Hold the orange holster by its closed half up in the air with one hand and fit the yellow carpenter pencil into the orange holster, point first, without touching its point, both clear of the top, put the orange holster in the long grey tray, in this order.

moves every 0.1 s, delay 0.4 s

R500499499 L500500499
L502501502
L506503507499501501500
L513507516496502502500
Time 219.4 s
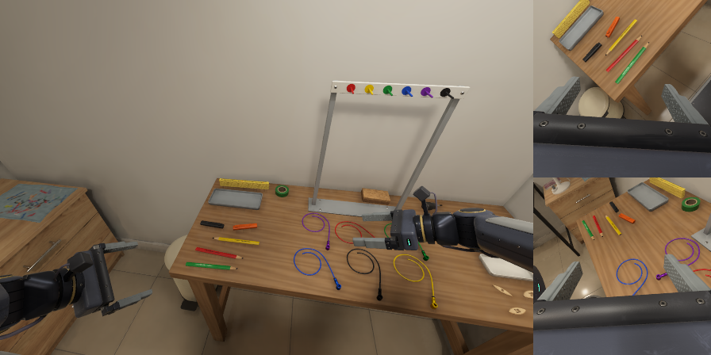C539 R562622348420548537551520583110e593546266 L427626322548563561548539422110e441534251

L520512525494504503500
L526515533493505503500
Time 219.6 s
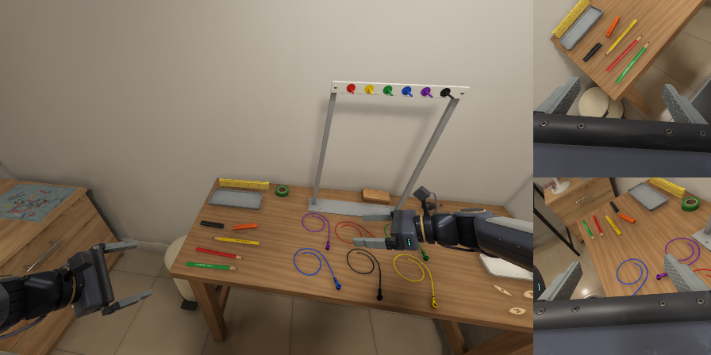C539 R562622348420548537551520583110e593546266 L427626322548563561548539422110e441534251

L529517537492505504460
L531518540492505505460
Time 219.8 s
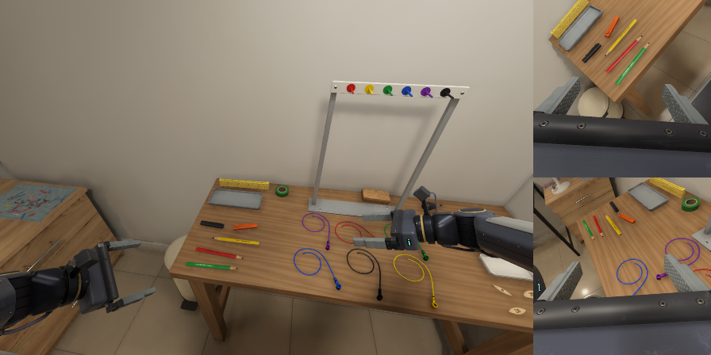C539 R562622348420548537551520583110e593546266 L428627324548564560547539421110e441534251

L531518540492505505460
L532517541492505504460
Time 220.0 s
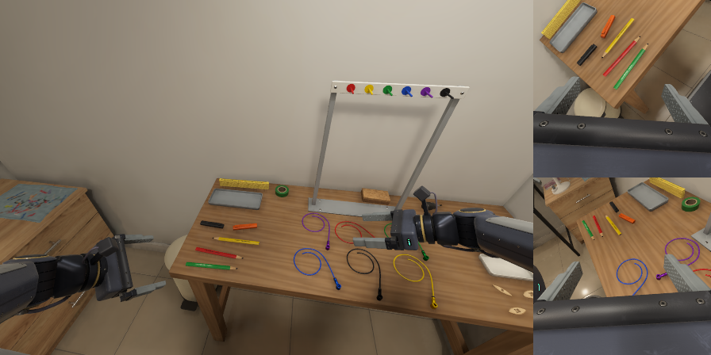C539 R562622348420548537551520583110e593546266 L433630330549568555544535417110e438535252

L531516540492505504472
L531517541492505504500
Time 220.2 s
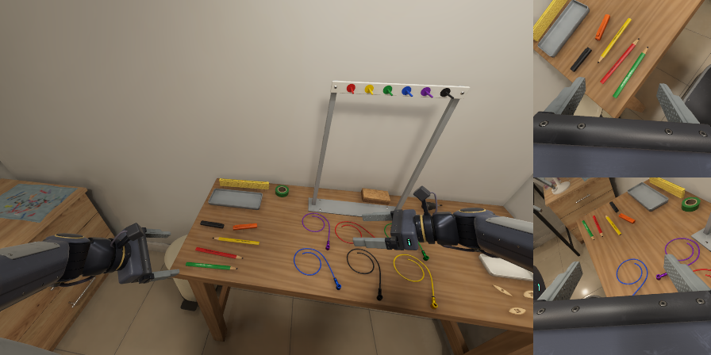C539 R562622348420548537551520583110e593546266 L438633337549571550541532414096e432536256

L530517540492505505500
L531518540492505505500
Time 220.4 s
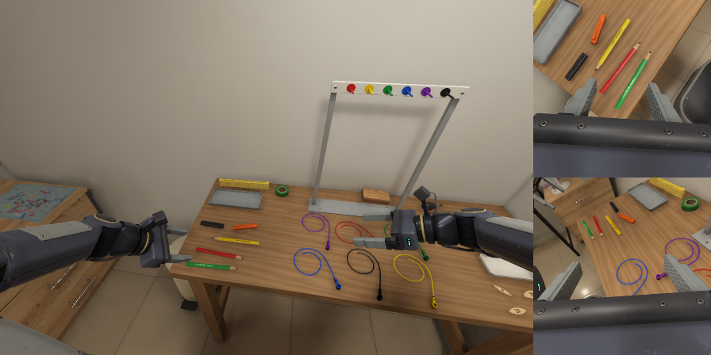C539 R562622348420548537551520583110e593546266 L446638347548577542535527410060e425539263

L531517540492505505500
L531517541492505504500
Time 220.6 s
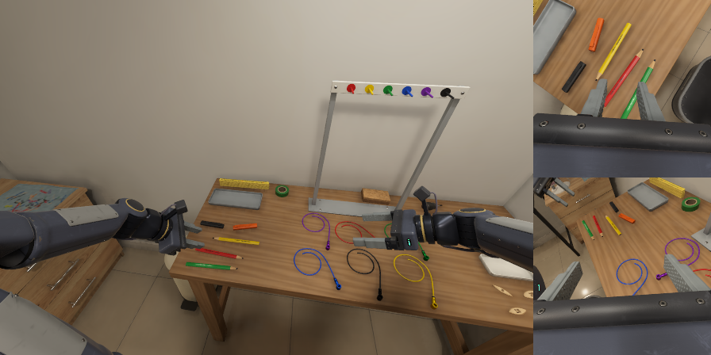C539 R562622348421548537551520583110e594546265 L453641356548581535531522407039e419542273

L531517540492505504500
L529516537493505504500
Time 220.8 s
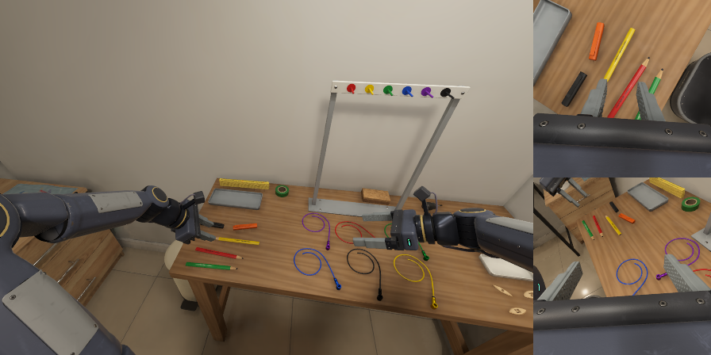C539 R562622348421548537551520583110e594546265 L459645365546584528526517405039e417547285

L528515535493505504500
L521512528495504503500
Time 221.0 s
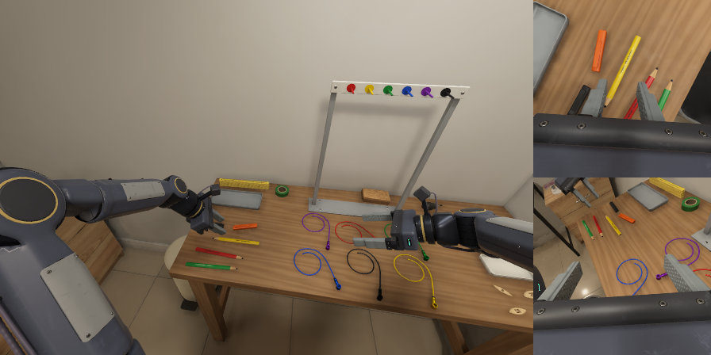C539 R562622348421548537551520583110e593546265 L466649374544587521522512403039e420551297

L513508518497503502500
L507503509499501501500
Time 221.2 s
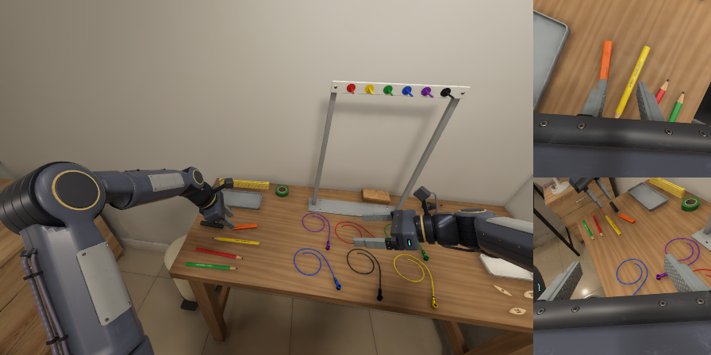C539 R562622348421548537551520583110e593546265 L473653382542590514518506402039e425557308

L503500503
hold
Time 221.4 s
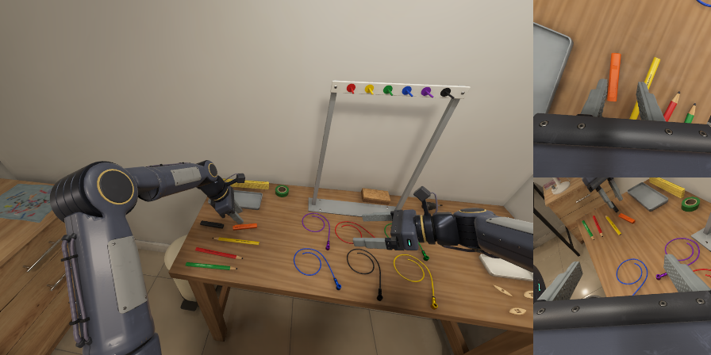C539 R562622348421548537551520583110e593546265 L477655388541591509515503401039e431563318

hold
L499499499500500500500
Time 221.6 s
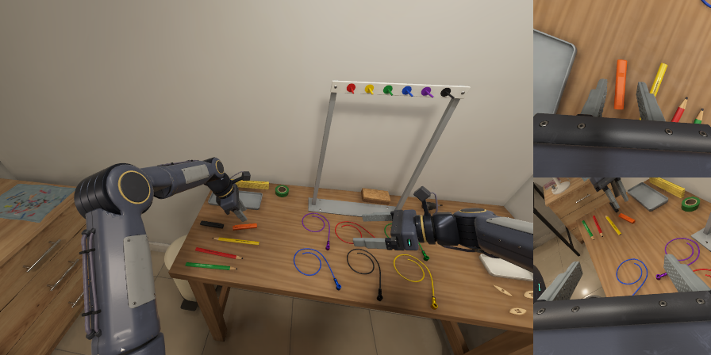C539 R562622347420548537551520583110e593546265 L480657392539592505513500401039e434567322

hold
L502502500
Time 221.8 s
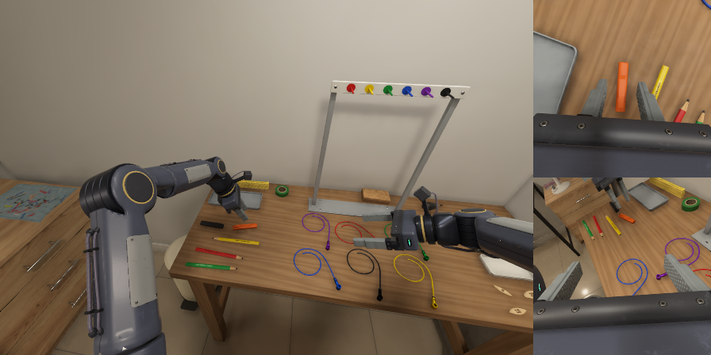C539 R562622347420548537551520583110e593546265 L481657393539592505513500401039e436568323

L504506500
L508514500
L513522500
L516527499e507516512
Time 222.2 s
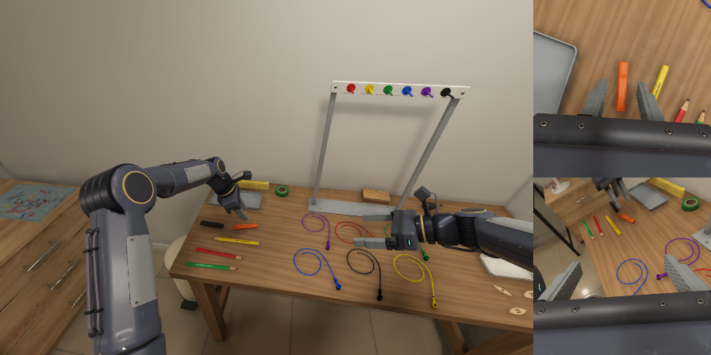C539 R562622348420548537551520583110e593546265 L481657393539592505513500401039e436568323

L515525500e506516512
L509520500500499500500
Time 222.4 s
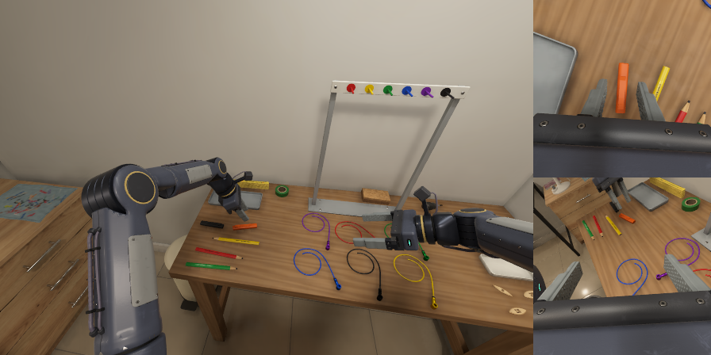C539 R562622348420548537551520583110e593546265 L482659393539592505513500401039e436569324

L505516499500499500461
L502511499
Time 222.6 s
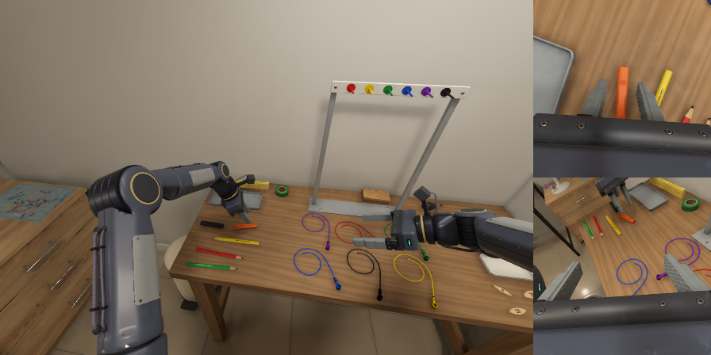C539 R562622348420548537551520583110e593546265 L483662393539592505513500401039e438571326

L501506499
L500503500
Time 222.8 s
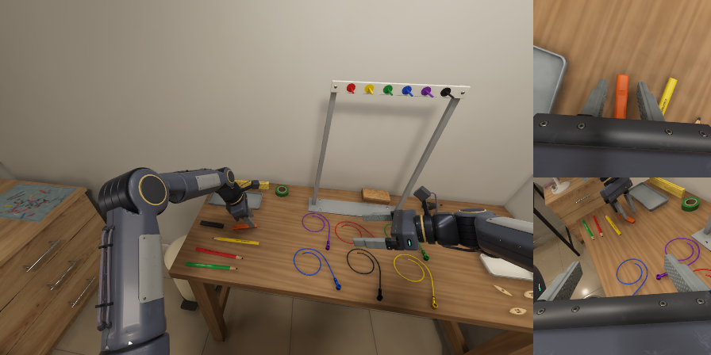C539 R562622348420548537551520583110e593546265 L487667393539592505513500401039e439574328

hold
L499501499
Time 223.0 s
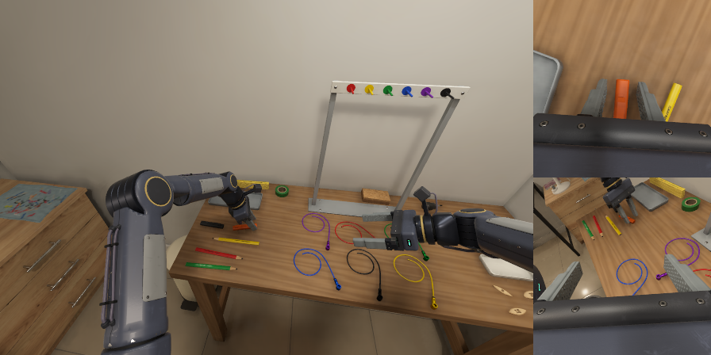C539 R562622348420548537551520583110e593546265 L489673393539592505514500401039e439576330

hold
hold
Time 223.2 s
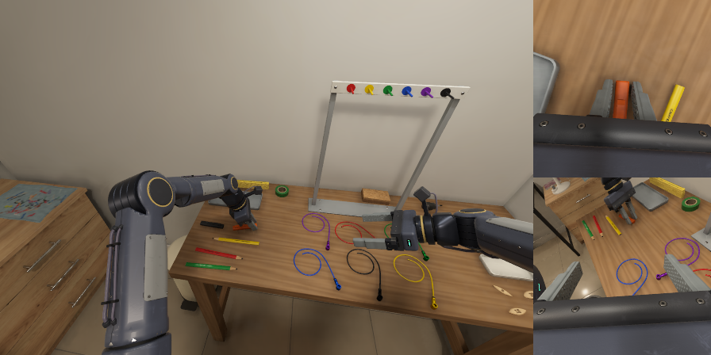C539 R562622348420548537551520583110e593546265 L489674393539592505514500401019e440577330

R494502501500499499500 L499495499
R487505504501498499500 L499487499
R475510508501496498500 L499476499500501500500
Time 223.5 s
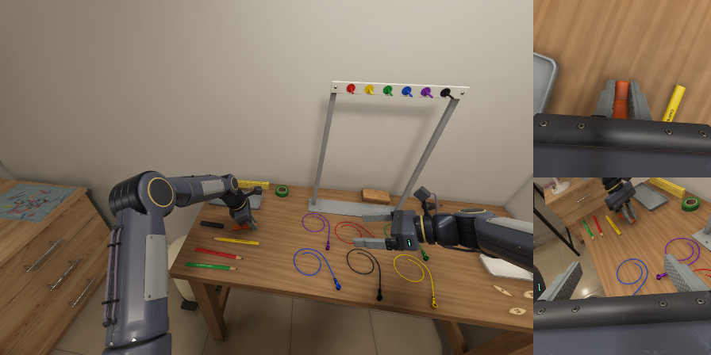C539 R562622348420548537551520583110e593546265 L489674394539592505514500401018e440577330

R466515511502494496460 L499470499500503501500
R458519514502493495460 L496474498500508502500
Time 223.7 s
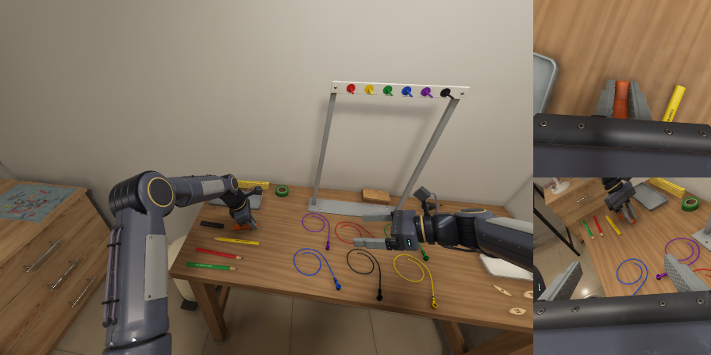C539 R562622348420548537551520583110e593546265 L489674394539592505514500401018e440577330

R454521516502492495460 L492480497500514503500
R452522517503492494500 L488488496500520504500
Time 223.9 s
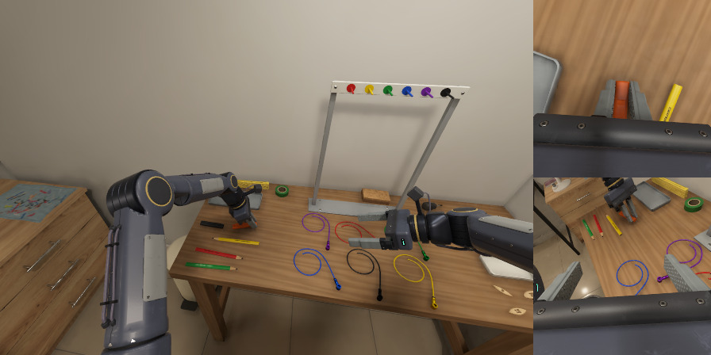C539 R559624349420548536550519585110e593547266 L489671393539592505514500401018e440576330

R452522517503492494500 L485492495500525505500
R453521516503492494460 L484495494499527506500
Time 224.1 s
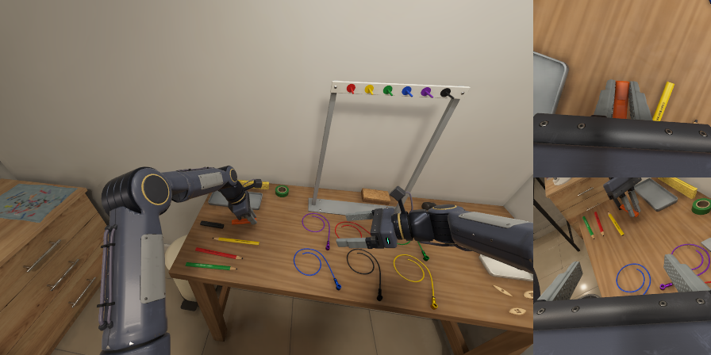C539 R551627352420551532546517587110e593548270 L489665393538592504511500401018e440573328

R453521517502492495460 L483495495499528507500
R453521517502492495462 L483495495500529507500
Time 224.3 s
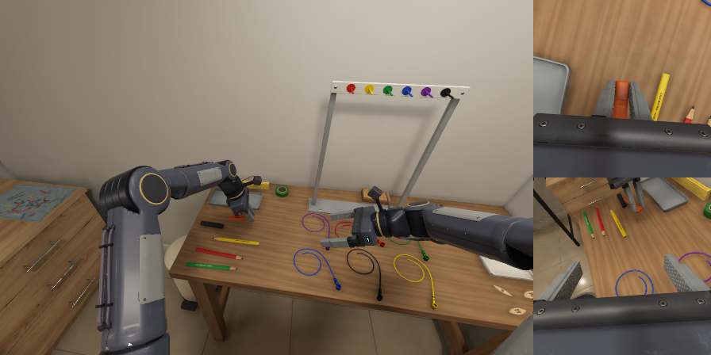C539 R541632356420553528541514590105e591550277 L487661393536593500499500400018e440572327

R454521516503493495500 L483495495500529506500
R454521516503493494500 L483494495500528506500
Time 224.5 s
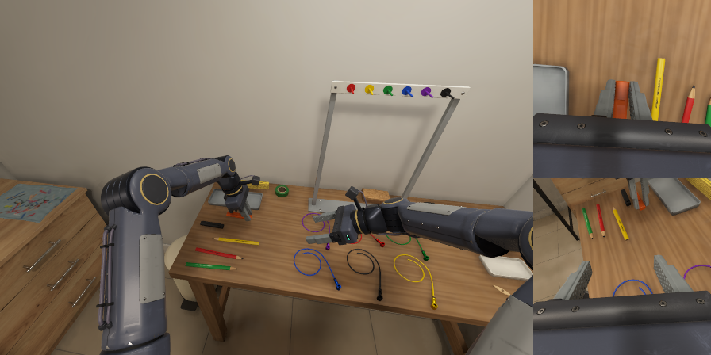C539 R531637359421556525536511593076e589553284 L483660392532595493480500402018e440573328

R454521516503492494500 L483494496500528507500
R457520515502493495500 L483494496500528507500e505505504
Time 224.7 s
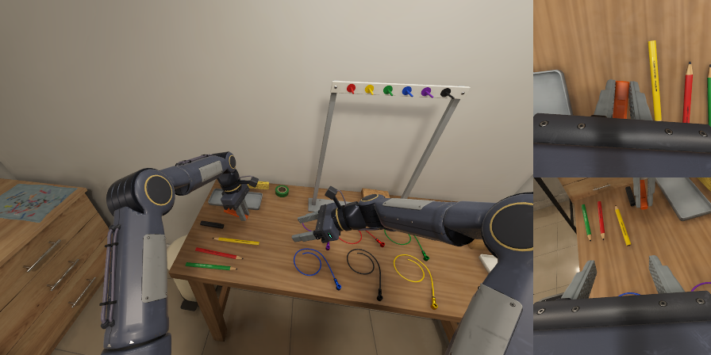C539 R521642363422559520531508595070e585556291 L480659391525596487460498408018e441574329

R462518514502494496500 L483495496499528507500
R473512510502496497500 L483495497499527506500
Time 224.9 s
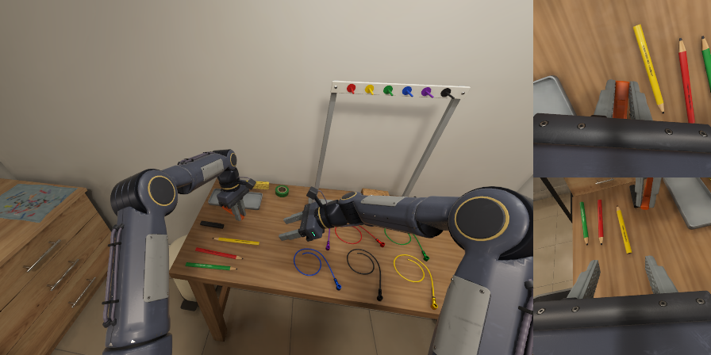C539 R511646366423561517525505597053e579559298 L476658390517597483442496419018e442576330

R483507506501497498500 L484494497500528506500
R493503502 L483493497500529507500
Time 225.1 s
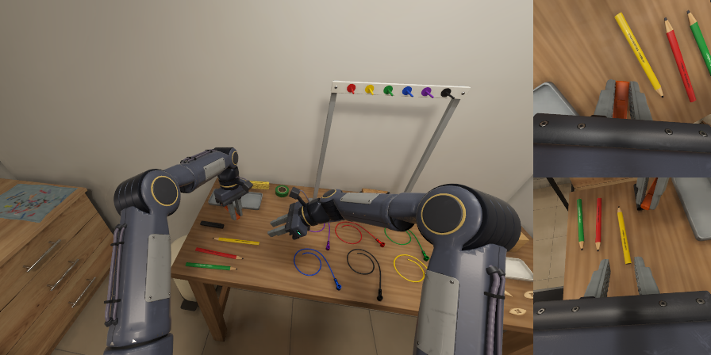C539 R501651370425564513519502598032e572563304 L473657389508598480427493433018e443576330

L483493497500529507500
L483494498500528506500
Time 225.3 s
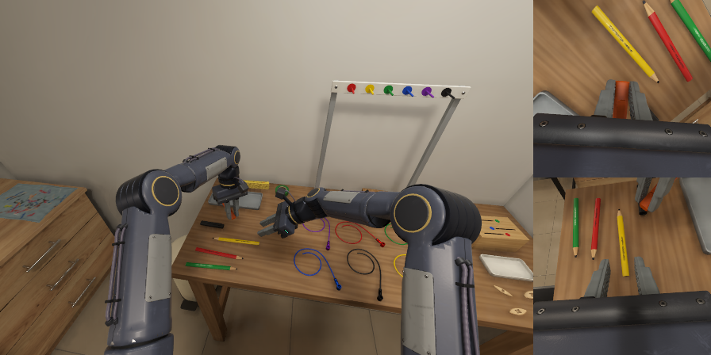C539 R494655373426566511515501599032e566567309 L469656389500598478415488449018e444576330

L483494499500528506500
L483494499500528507500
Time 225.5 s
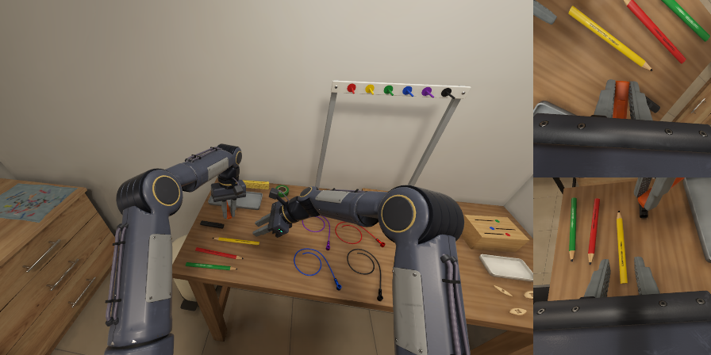C539 R491656374427567510514500599032e562569311 L465655388491597479407485467018e444576330

L484493499500528507500
L484493499500528506500
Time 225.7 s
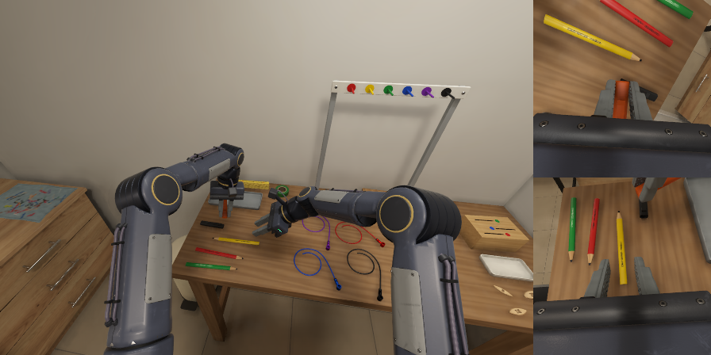C539 R491656374427567510514500599032e561570311 L462654388482597482403480488018e445574329

L484493499500528506500e490490491
L485493499500527506500
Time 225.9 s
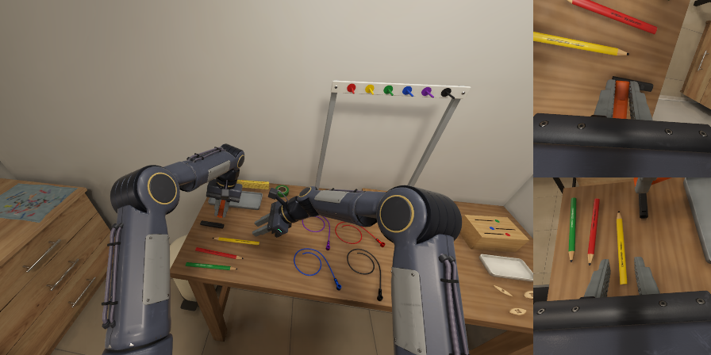C539 R491656374427567510514500599032e561570311 L458653388475596486403476508018e444572328

L485494500500528507500
L485493500500528506500
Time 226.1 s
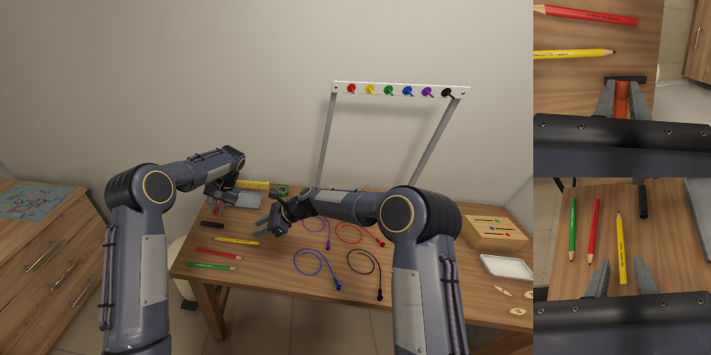C539 R491656374426567510514500599032e561570311 L454651388468594492408471528018e444569326

L485493500500528506500
L486493500500528506500
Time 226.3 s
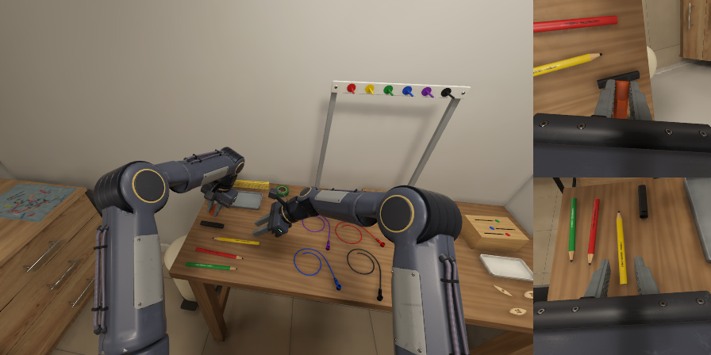C539 R491656374426567510514500599032e562570311 L451650388463593499417467545018e442567324

L486493500500528506500
L486493500500528506500
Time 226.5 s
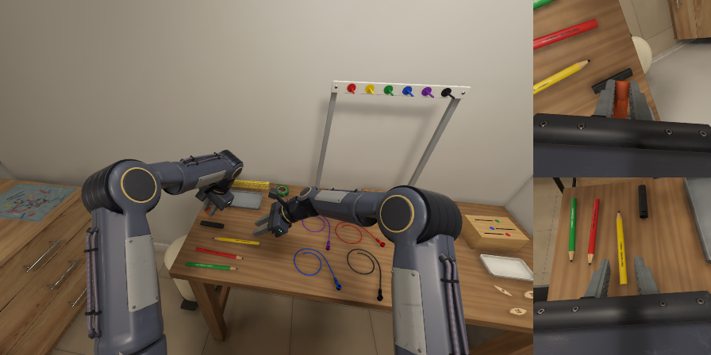C539 R491656374426567510514500599032e562570311 L448649388459591507430463561018e440564321

L487493499500528506500
L488494499500526506500
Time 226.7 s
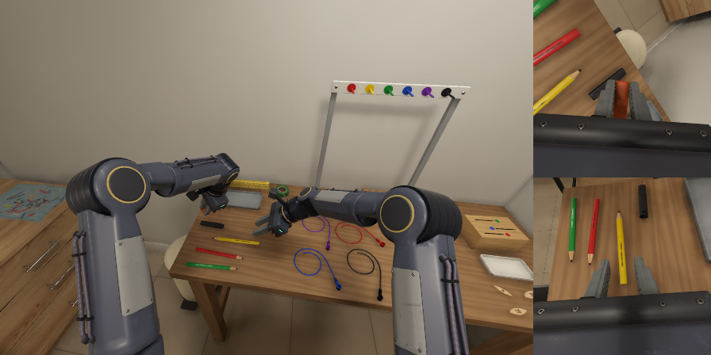C539 R491656374426567510514500599032e562570311 L445648389457589516446461574018e437561318

L490494500500523505500
L493496500500517504500
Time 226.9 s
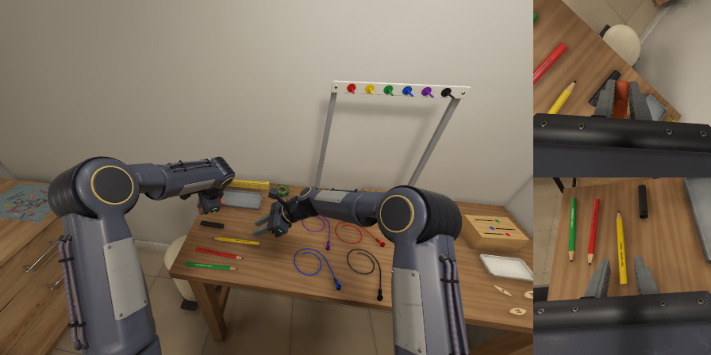C539 R491656374426567510514500599032e562570311 L442646389458587524464459584018e435558314

L496497499500510502500
L498498499500505501500
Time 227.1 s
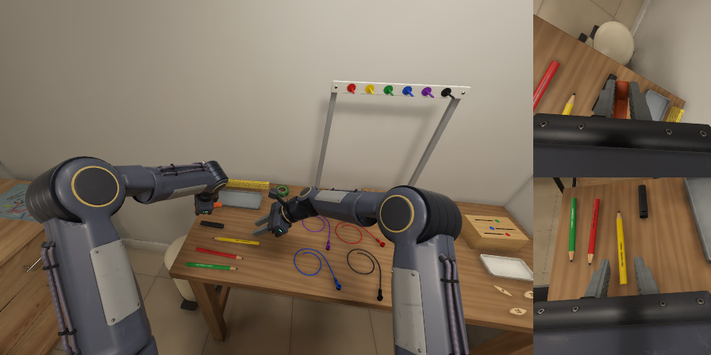C539 R491656374426567510514500599032e562570312 L439645389460585533484458589018e432556311

hold
hold
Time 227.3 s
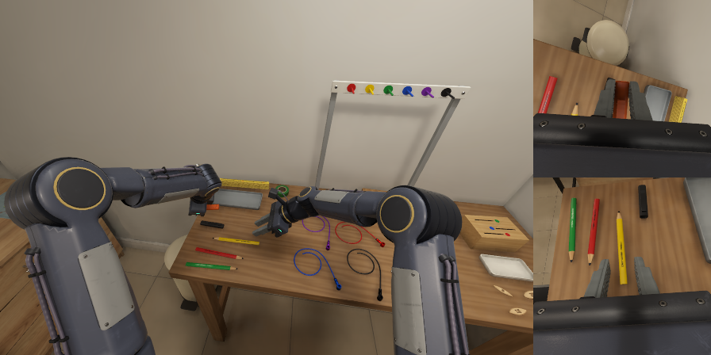C539 R491656374426567510514500599032e562570312 L437645389462584538497458591018e429554307

hold
hold
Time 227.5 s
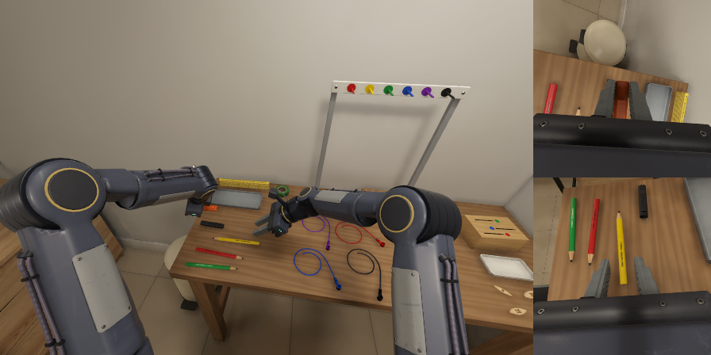C539 R491656374427567510514500599032e562570312 L436644389464584541506458591018e428553306

hold
R501498498 L501498498
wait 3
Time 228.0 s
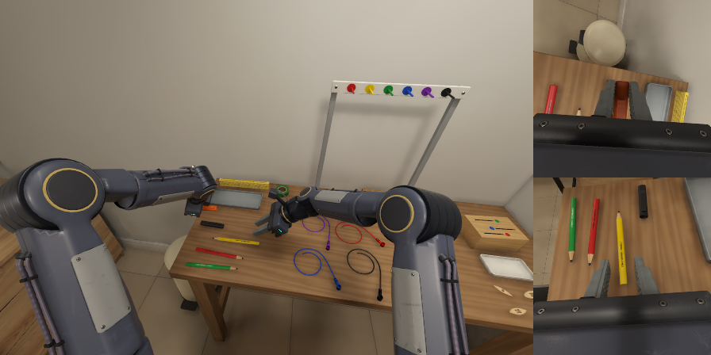C539 R491656374427567510514500599032e562570312 L436644389464583541506458591018e428553305

R499504499
R497510499
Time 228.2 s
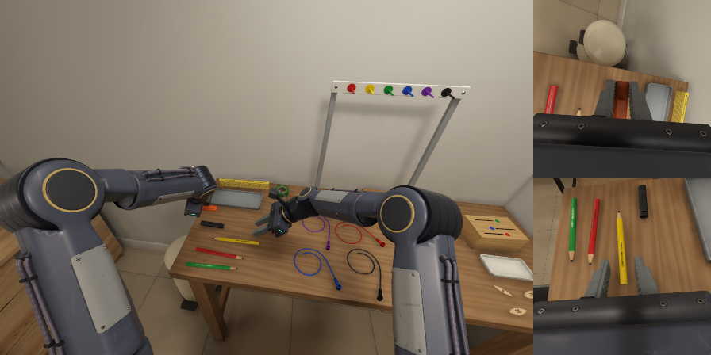C539 R491656374427567510514500599032e562569311 L436644389464584541506458591018e428553305

R494519499
R492526499501500500500
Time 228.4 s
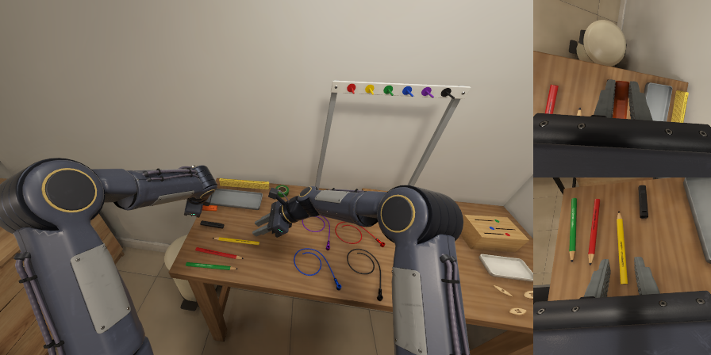C539 R491656374427567510514500599032e562569311 L436644389464584541506458591018e428553305

R491528499
R493525500
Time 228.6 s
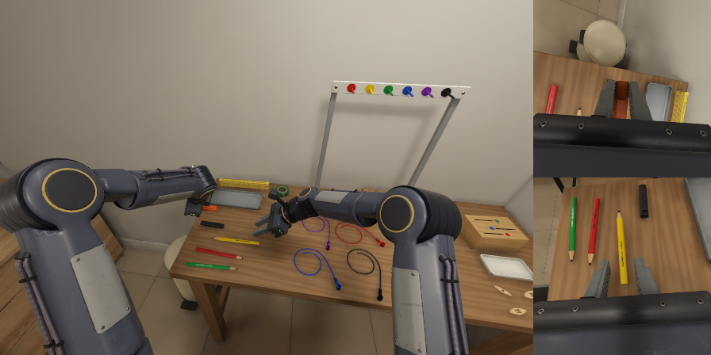C539 R491656374427567510514500599032e562570312 L436644389464584541506458591018e428553305

R495520499
R498514499500500500468
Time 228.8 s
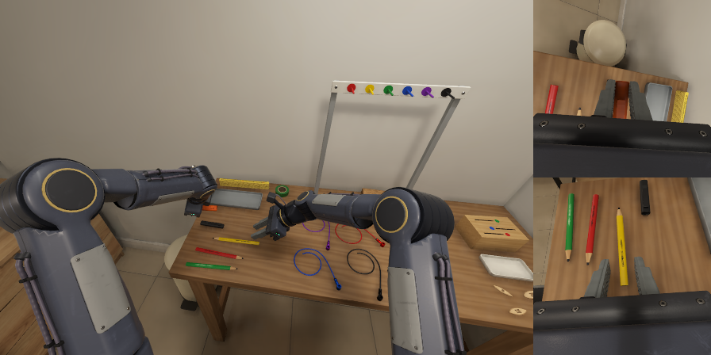C539 R489662374426567510514500599032e561572313 L436644389464584541506458591018e428553305

R500509499
R501505500
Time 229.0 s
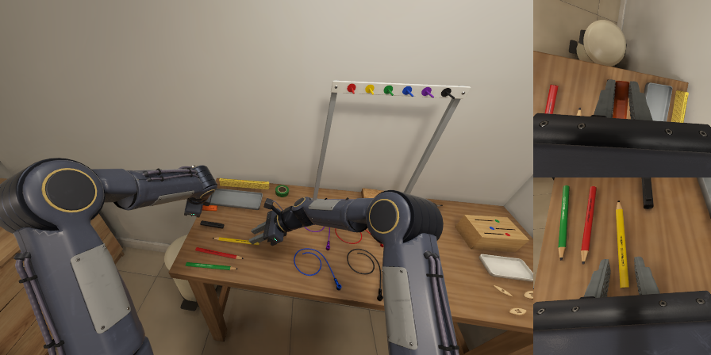C539 R487668374426567510514500599032e560576316 L436644389464584541506458591018e428553305

R501502499
hold
